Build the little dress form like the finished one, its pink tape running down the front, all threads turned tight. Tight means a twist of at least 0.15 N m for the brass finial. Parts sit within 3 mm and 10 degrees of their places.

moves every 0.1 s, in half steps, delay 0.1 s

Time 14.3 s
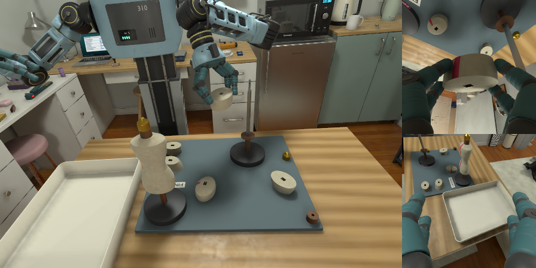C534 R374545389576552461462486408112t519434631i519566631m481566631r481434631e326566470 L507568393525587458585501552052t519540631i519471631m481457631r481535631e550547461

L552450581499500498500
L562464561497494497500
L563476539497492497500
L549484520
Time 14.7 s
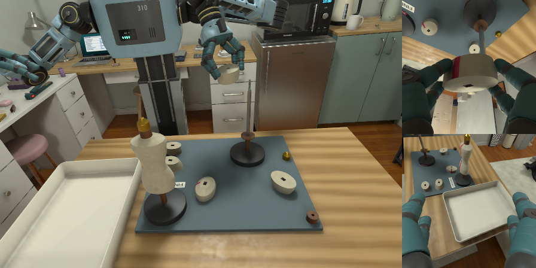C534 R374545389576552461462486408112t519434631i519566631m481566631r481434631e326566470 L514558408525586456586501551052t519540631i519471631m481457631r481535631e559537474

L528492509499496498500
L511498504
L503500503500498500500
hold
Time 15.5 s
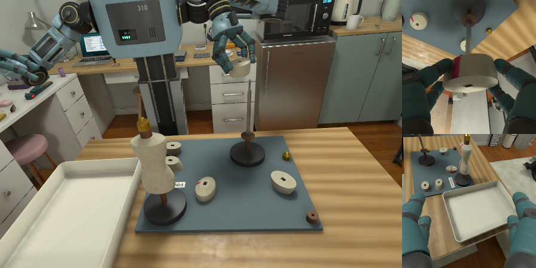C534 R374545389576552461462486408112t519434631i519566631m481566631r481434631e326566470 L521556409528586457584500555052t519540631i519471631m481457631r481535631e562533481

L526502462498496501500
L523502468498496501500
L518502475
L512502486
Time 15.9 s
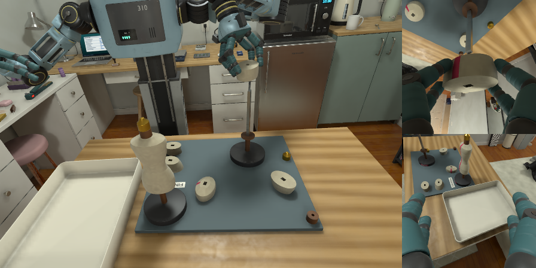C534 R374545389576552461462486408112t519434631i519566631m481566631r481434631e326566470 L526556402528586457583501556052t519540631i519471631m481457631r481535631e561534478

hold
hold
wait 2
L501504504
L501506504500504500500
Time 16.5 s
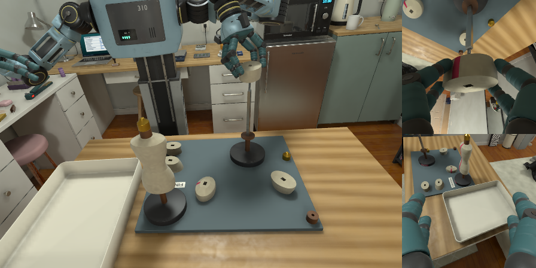C534 R374545389576552461462486408112t519434631i519566631m481566631r481434631e326566470 L527556401528586457583501556052t519540631i519471631m481457631r481535631e561535477

L500510503
L501512502
L501514502
L500516503
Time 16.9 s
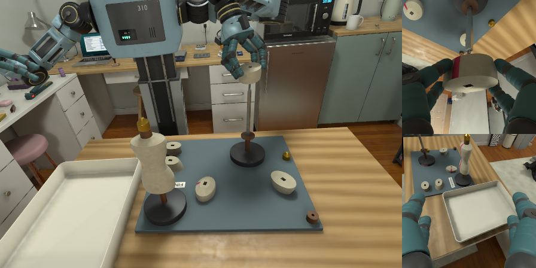C534 R374545389576552461462486408112t519434631i519566631m481566631r481434631e326566470 L527558401527586457584501555052t519540631i519471631m481457631r481535631e561535478

L500516503
L500514503
L500514503
L500514503
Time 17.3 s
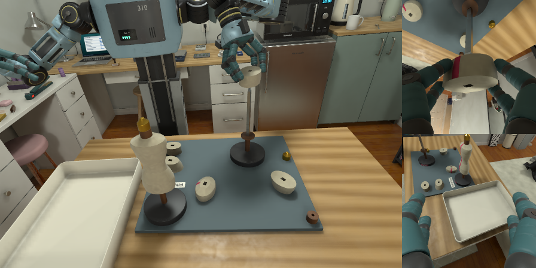C534 R374545389576552461462486408112t519434631i519566631m481566631r481434631e326566470 L527560401527586457584501555052t519540631i519471631m481457631r481535631e561535479

L500516503
L500516503
L500516503
L500514503
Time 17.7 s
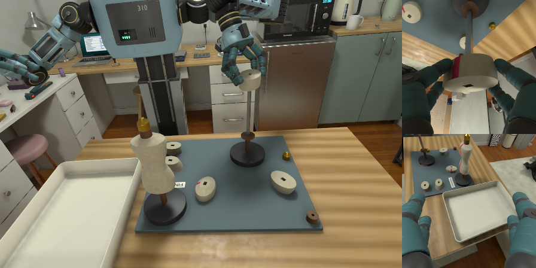C534 R374545389576552461462486408112t519434631i519566631m481566631r481434631e326566470 L527563401527586457583501555052t519540631i519471631m481457631r481535631e561535480

L500514503
L500514503
L500514503
L501514502t499488499i501519495m501521497r501479495
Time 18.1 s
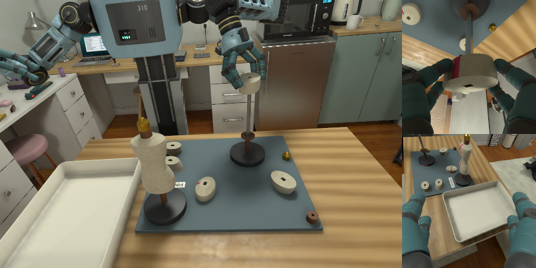C534 R374545389576552461462486408112t519434631i519566631m481566631r481434631e326566470 L526565401527586457584501555052t519540631i519471631m481457631r481535631e562535480

L501514502
L500514503
L500512503i501519495m501522498r501479496
hold
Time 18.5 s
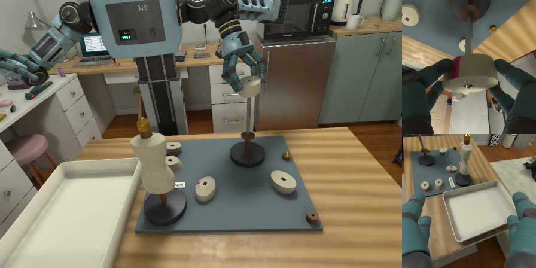C534 R374545389576552461462486408112t519434631i519566631m481566631r481434631e326566470 L527567401527586457583501555052t519540631i519471631m481456631r481534631e562535481

hold
hold
L500522503
L500546503
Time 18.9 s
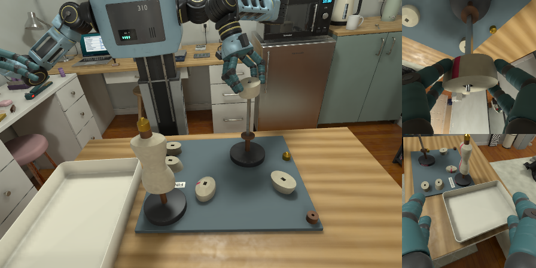C534 R374545389576552461462486408112t519434631i519566631m481566631r481434631e326566470 L527568401527586457584501555052t519540631i519471631m481456631r481534631e562535481

L500572503
L500586503
L500594503
L500594503
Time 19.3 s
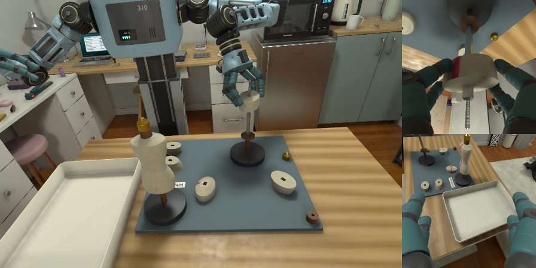C534 R374545389576552461462486408112t519434631i519566631m481566631r481434631e326566470 L527580401527586457583501555052t519540631i519471631m481456631r481534631e562537482

L500590503
L500586503
L500574503
L500562503
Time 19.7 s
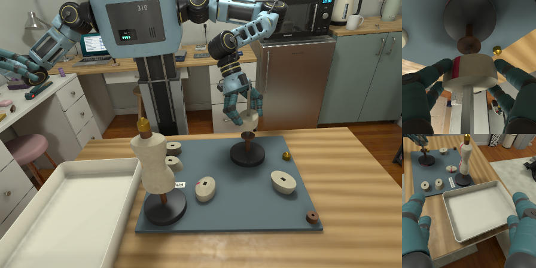C534 R374545389576552461462486408112t519434631i519566631m481566631r481434631e326566470 L527596401527586457583501555052t519540631i519471631m481456631r481534631e561541482

L500546503
L500534503t500491500i501514497m501516499r501484497
L500520503t500497500i500505499m500505500r500495499
L500512503t500501500i500499500m500499500r500501500
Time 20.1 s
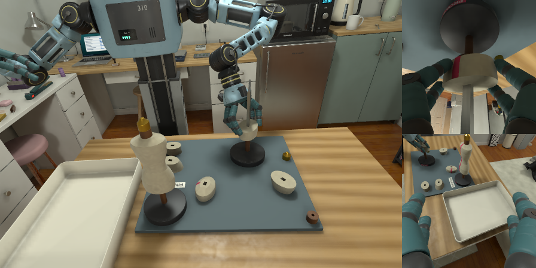C534 R374545389576552461462486408112t519434631i519566631m481566631r481434631e326566470 L527604401527586457584501555053t519540631i519471631m481456631r481535631e560544482

Lt500503500i500497500m500497500r500503500
Lt500505500i500495500m500495500r500505500
Lt500517500i500474500m500483500r500520500
Lt500514500m500485500r500520500
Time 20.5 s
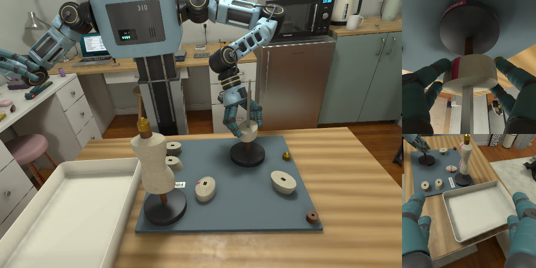C534 R374545389576552461462486408112t519434631i519566631m481566631r481434631e326566470 L527605401527586457584501555061t519544631i519467631m481452631r481539631e560544482

Lt500509500i500481500m500493500r500515500
L500500503t500501500i500493499m500502500r500506500
L497488515500506500500r500501500
L494470531503512500500
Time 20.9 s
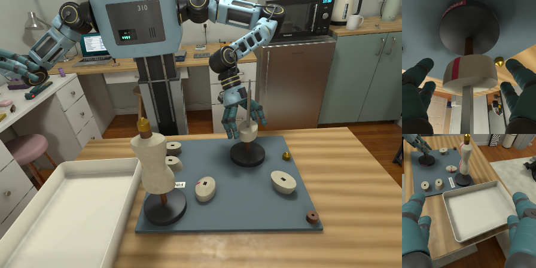C534 R374545389576552461462486408112t519434631i519566631m481566631r481434631e326566470 L527604401527586457584501555094t519556631i519445631m481443631r481556631e560544482

L495454548504528502500
L497446557507544502500t500496500i500503500m500503500r500497500
L498450558510558502500t500495500i500505500m500510500r500490500
L493460552510564502500t500495500m500504500r500496500
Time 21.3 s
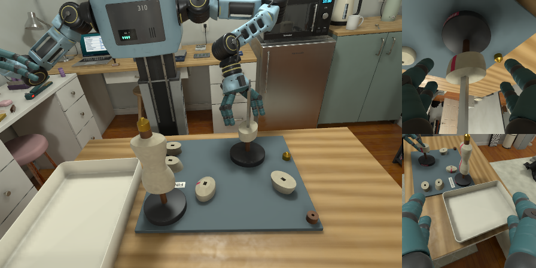C534 R374545389576552461462486408112t519434631i519566631m481566631r481434631e326566470 L526597409518587455592501539091t519554631i519446631m481446631r481554631e563534489

L481476543510568502500t500495500i500505500m500504500r500496500e498426558
L469488535508570501500t500495500i500505500m500504500r500496500
L456502525506570501500t500498500i500503500m500503500r500498500
L444512517506570501500t500494500i500509500m500510500r500490500
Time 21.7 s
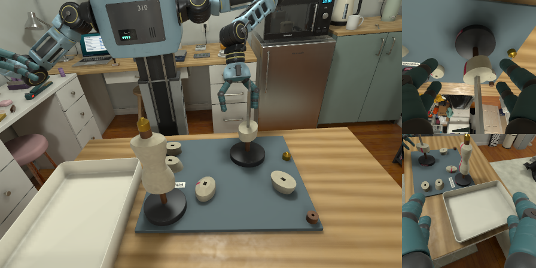C534 R374545389576552461462486408112t519434631i519566631m481566631r481434631e326566470 L521592416500590456600500499079t519547631i519452631m481452631r481548631e564520499

L429524508503568500500t500498500i500502500m500502500r500498500
L418530500501568502500t500493500i500510500m500509500r500490500
L412538489498568501500t500501500i500498500m500497500r500502500
L406540478497570503500t500502500
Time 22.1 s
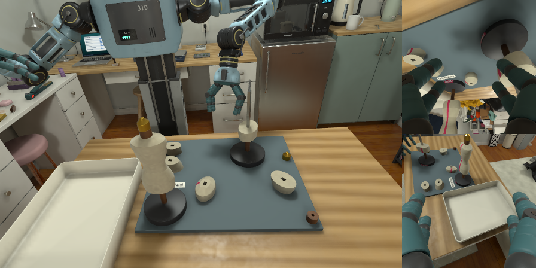C534 R374545389576552461462486408112t519434631i519566631m481566631r481434631e326566470 L509596417482591462591500458068t519543631i519458631m481458631r481542631e564523496

L402544468497570503500
L403544460495568504500
L407540452494568505500
L412538445494568505500
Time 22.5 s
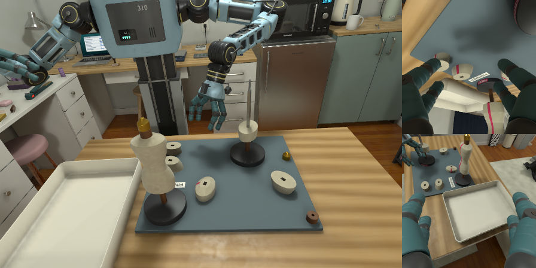C534 R374545389576552461462486408112t519434631i519566631m481566631r481434631e326566470 L492603411466590471566501425075t519546631i519455631m481454631r481545631e562540485

L421534437495568507500
L430532433495568507500
L443528433495564507500
L454526437495558507500
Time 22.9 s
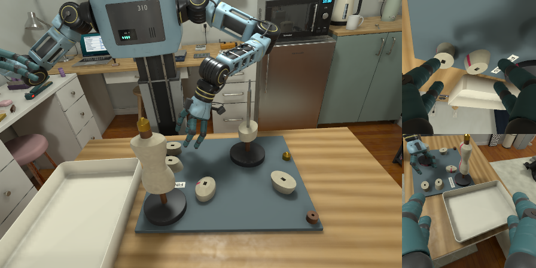C534 R374545389576552461462486408112t519434631i519566631m481566631r481434631e326566470 L478609400453587486530501405075t519546631i519454631m481454631r481545631e552555470

L464528449497548505500
L473532460498538504500
L484528477498524501500
L494516489
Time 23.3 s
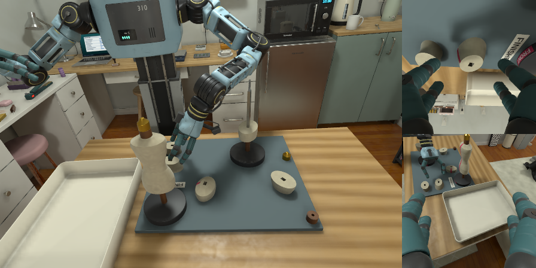C534 R374545389576552461462486408112t519434631i519566631m481566631r481434631e326566470 L471614392448586500501501400075t519546631i519454631m481454631r481545631e541562458

hold
hold
hold
hold
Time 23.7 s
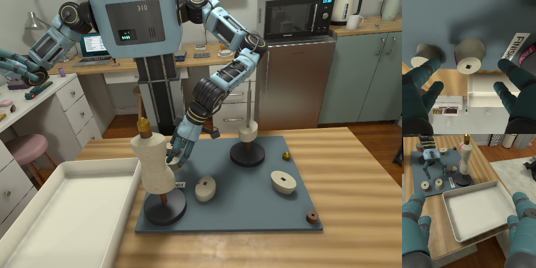C534 R374545389576552461462486408112t519434631i519566631m481566631r481434631e326566470 L470615391448586501499500400075t519546631i519454631m481454631r481545631e538563456

hold
L500502500
L502502499
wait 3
L495512504
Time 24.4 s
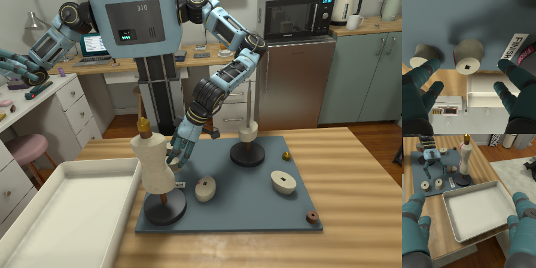C534 R374545389576552461462486408112t519434631i519566631m481566631r481434631e326566470 L471616390448586501499500400075t519546631i519454631m481454631r481545631e538563456

L490524503
L485534504
L485536504
L487536503
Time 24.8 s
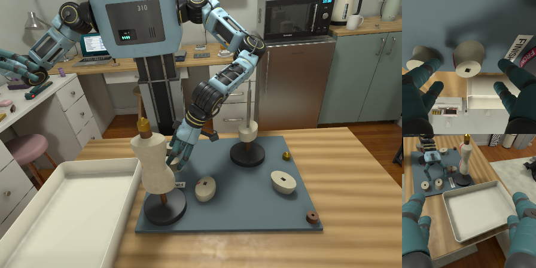C534 R374545389576552461462486408112t519434631i519566631m481566631r481434631e326566470 L469619391448586501499500400075t519546631i519454631m481454631r481545631e537564456

L487532503t500494500i500506500m500505500r500495500
L488526502t500488500i500512500m500511500r500489500
L491522502t500488500m500511500r500489500
Lt500488500i500512500m500511500r500489500
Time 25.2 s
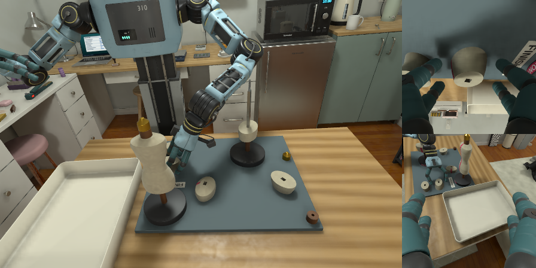C534 R374545389576552461462486408112t519434631i519566631m481566631r481434631e326566470 L467624391448586501499500400066t519541631i519459631m481458631r481542631e534566455

Lt500488500i500512500m500512500r500488500
Lt500488500i500512500m500512500r500488500
Lt500488500i500512500m500512500r500487500
L501504502t500497499i500503499m500504499r500497499
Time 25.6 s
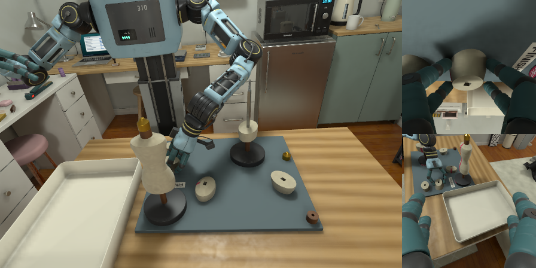C534 R374545389576552461462486408112t519434631i519566631m481566631r481434631e326566470 L466625391449586501499500400041t519529632i519471632m481470632r481528632e534567455

Lt500492497i500511497m500511497r500493497
Lt500487496i500518494m500519494r500486495
Lt500485495i500521493m500522493r500483494
hold
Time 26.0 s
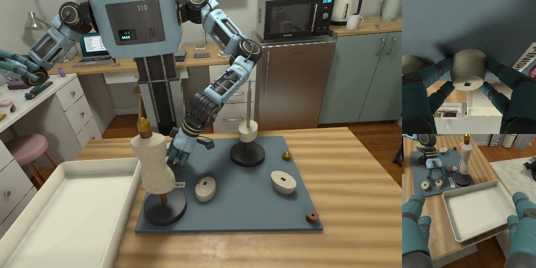C534 R374545389576552461462486408112t519434631i519566631m481566631r481434631e326566470 L466625391449586501499500400039t519528631i519473631m481471631r481523631e533567455

L501500502t500486496m500520494r500485495
L507482502500496500500e514484499
L514458502500492500500t500488497i500516495m500517495r500488496
L532430502500482500500t499491498i500513496m500514496r500491497
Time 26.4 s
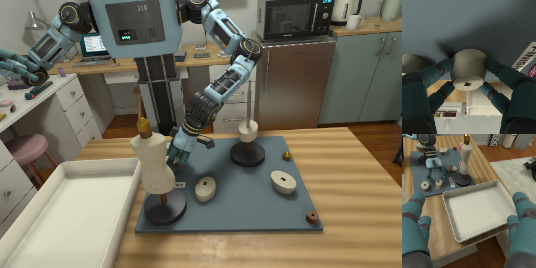C534 R374545389576552461462486408112t519434631i519566631m481566631r481434631e326566470 L466624391449586500500500400038t519527631i519473631m481472631r481523630e534566455

L548414505500472500500t499490498
L560402508500464500500i500514496m500515496r500490497
L566398511500458500500t500488497i500516495m500517495r500488496
L567396513501456502500t500486497i500518495m500519495r500486496
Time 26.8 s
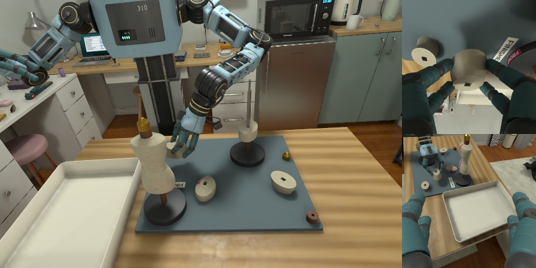C534 R374545389576552461462486408112t519434631i519566631m481566631r481434631e326566470 L475609391450586491517499402039t519528631i519473631m481472631r481524630e543560459

L565394517501456502500i500519494m500520494r500485495
L562392520501458502500
L559392522502458499500
L556390525502460499500
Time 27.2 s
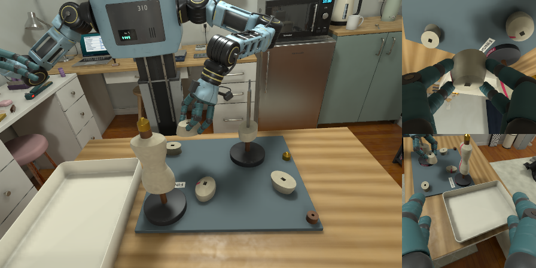C534 R374545389576552461462486408112t519434631i519566631m481566631r481434631e326566470 L486590393454586478543500410038t519528631i519473631m481472631r481523630e553550468

L557390526500458500500
L560392526500458500500
L564394528501456502500
L571400528501454502500
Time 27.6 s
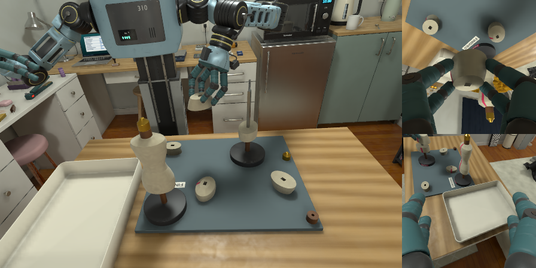C534 R374545389576552461462486408112t519434631i519566631m481566631r481434631e326566470 L496570397461586467564499423038t519528631i519473631m481472631r481523630e560540477

L577408525501450502500
L589426521500444500500
L598444516500440500500
L598472511500444500500
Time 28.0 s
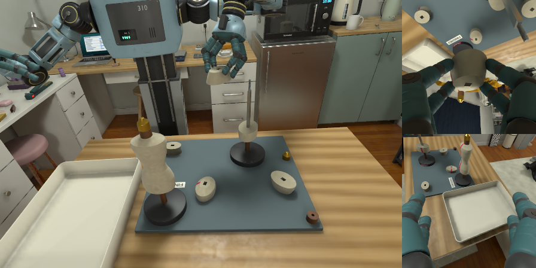C534 R374545389576552461462486408112t519434631i519566631m481566631r481434631e326566470 L510555401473586457585500447038t519528631i519473631m481472631r481523630e563529487

L591494504498450501500
L572516501500460500500
L556526499500470500500t500490498i500513497m500514497r500491498
L533522499500482500500t500489498i500514497m500515496
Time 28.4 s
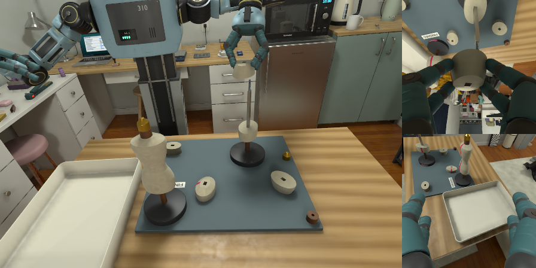C534 R374545389576552461462486408112t519434631i519566631m481566631r481434631e326566470 L526554401486586450596500473038t519528631i519473631m481472631r481523630e564522497

Lt500490498i500513497m500514497
hold
hold
hold
hold
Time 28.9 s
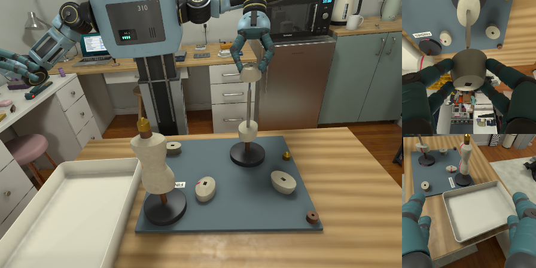C534 R374545389576552461462486408112t519434631i519566631m481566631r481434631e326566470 L529556401489586450598500479039t519528631i519473631m481472631r481524631e564520499

hold
L498502504
L497502505
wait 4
L500504503500500497500
L500508503
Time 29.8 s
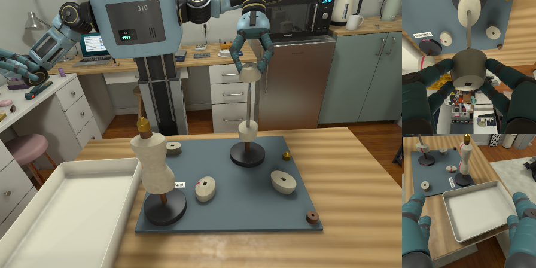C534 R374545389576552461462486408112t519434631i519566631m481566631r481434631e326566470 L528556401489586450598500479039t519528631i519473631m481472631r481524631e564520499

L500512503
L500514503
L500514503
L500514503
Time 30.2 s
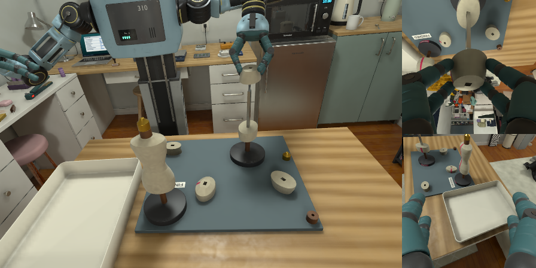C534 R374545389576552461462486408112t519434631i519566631m481566631r481434631e326566470 L528558401490586450598499479039t519528631i519473631m481472631r481524631e564520499

L500514503
L500514503
L500516503
L500516503e502508499
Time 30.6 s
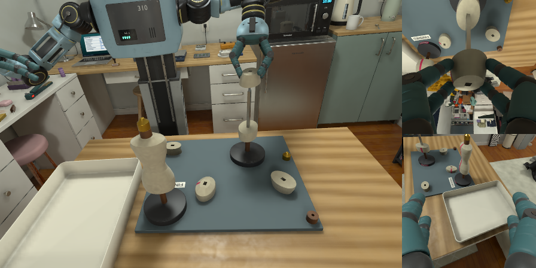C534 R374545389576552461462486408112t519434631i519566631m481566631r481434631e326566470 L528560401490586450598499479039t519528631i519473631m481472631r481524631e563520499

L500516503
L498514501
L500514503
L500516503
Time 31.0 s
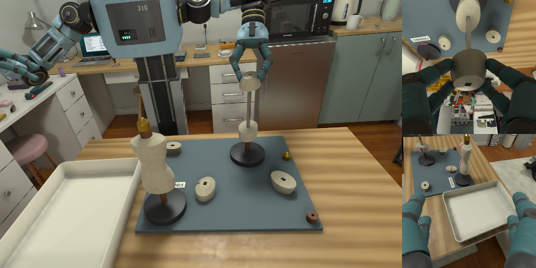C534 R374545389576552461462486408112t519434631i519566631m481566631r481434631e326566470 L528562401490586450598499479039t519528631i519473631m481472631r481524631e564521499

L500514503
L500514503
L500514503
L500516503
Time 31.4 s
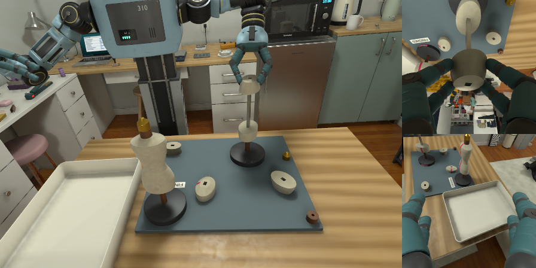C534 R374545389576552461462486408112t519434631i519566631m481566631r481434631e326566470 L528565401490586450598499479039t519528631i519473631m481472631r481524631e564521499

L500516503
L500514503
L500510503
hold
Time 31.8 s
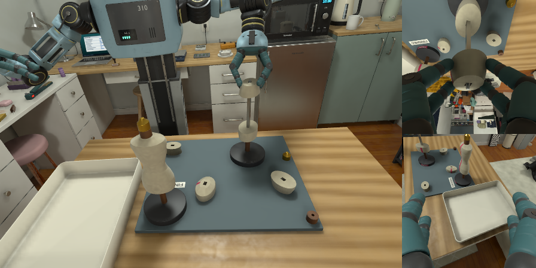C534 R374545389576552461462486408112t519434631i519566631m481566631r481434631e326566470 L528567401490586450598499479039t519528631i519473631m481472631r481524631e564521499

hold
hold
L497524503t499489497i501513497m501514496r501491498
L497548503
L500574503
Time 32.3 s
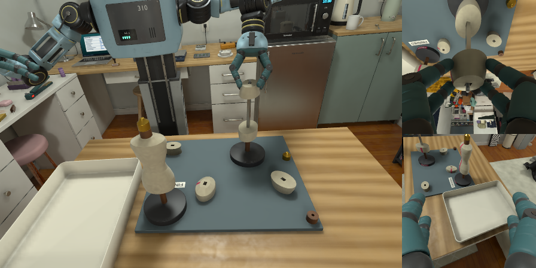C534 R374545389576552461462486408112t519434631i519566631m481566631r481434631e326566470 L528569401490586450598499479039t519528631i519473631m481472631r481524631e564521499

L500586503i501514497m501515496r501490498
L500590503t500487497i501516496m501517495r501488497
L500586503t500486496i501518495m501519494r501486496
L500576503t500485496i501519494m501520494r501485496
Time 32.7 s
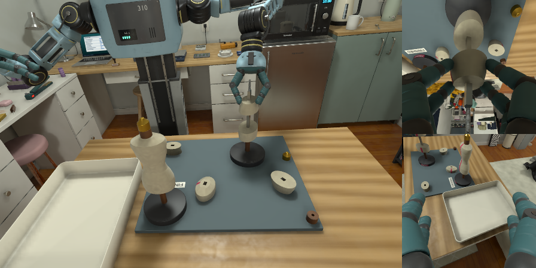C534 R374545389576552461462486408112t519434631i519566631m481566631r481434631e326566470 L528582401490586450598499479039t519528631i519473631m481472631r481524631e564522498

L500562503i501519494m501520494r501485496
L500548503i501519494m501520494r501486496
L500534503t500489497i501514496m501515496r501489497
L500522503t500496499i500505499m500505499r500496499
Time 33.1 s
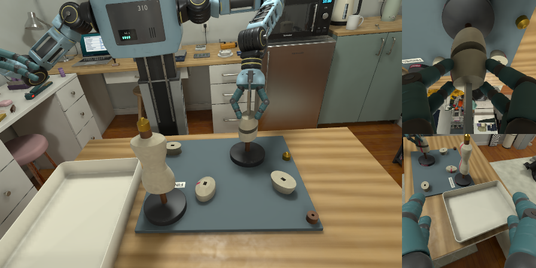C534 R374545389576552461462486408112t519434631i519566631m481566631r481434631e326566470 L528594401490586450598499479038t519528631i519473631m481472631r481523631e564525495

L500512503t500501500i500499500m500499500r500501500
Lt500503500i500497500m500497500r500503500
Lt500505500i500495500m500495500r500505500
Lt500517500i500482500m500483500r500521500
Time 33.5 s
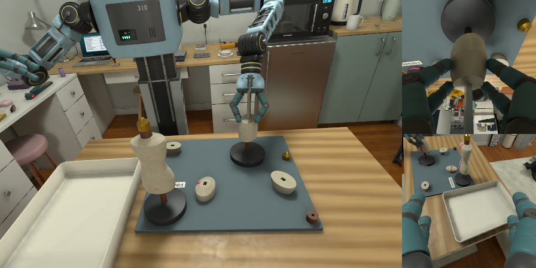C534 R374545389576552461462486408112t519434631i519566631m481566631r481434631e326566470 L528596401490586450598499479042t519530631i519471631m481470631r481525631e564526495

Lt500518500m500483500r500525499
Lt500512500i500487500m500488500r500517500
Lt500503500r500507500
Lm500499500
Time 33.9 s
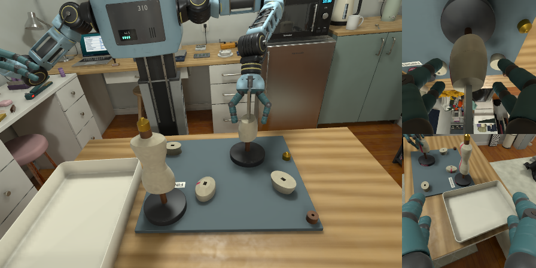C534 R374545389576552461462486408112t519434631i519566631m481566631r481434631e326566470 L528597401490586450598499479074t519547631i519456631m481455631r481546631e564526495

L502492512500502500500r500499500
L504478527500506500500
L507460551500516500500t499494500i500505500m500505500r500495500
L506444572500530500500r500495500
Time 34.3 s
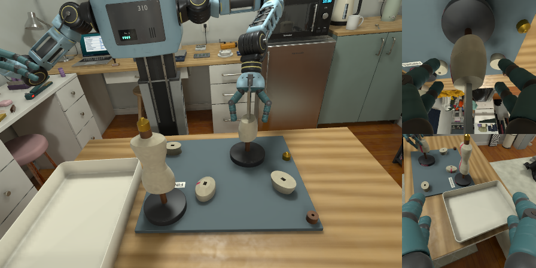C534 R374545389576552461462486408112t519434631i519566631m481566631r481434631e326566470 L529595403489586450597499478076t519546631i519454631m481454631r481546631e564524497

L497442579500546500500t500494500i500505500m500505500r500495500e480428580
L482454576501558502500t500496500i500505500m500505500r500495500
L460476565501566502500
L439498549503568500500t500493500i500511500m500510500r500490500
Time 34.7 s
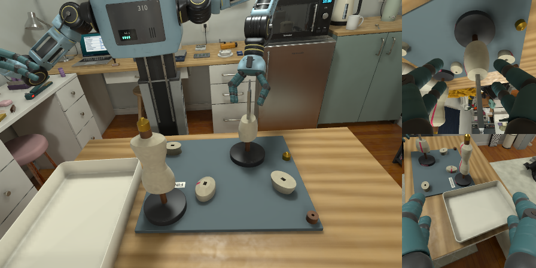C534 R374545389576552461462486408112t519434631i519566631m481566631r481434631e326566470 L528586415479586454590499456064t519539631i519459631m481459631r481541631e561512509

L418520532503570500500t500497500i500504500m500504500r500496500
L401538518503568500500t500501500i500499500m500499500r500499500
L391550505503566500500t500503500i500497500m500497500
L387556493500562500500i500497500r500502500
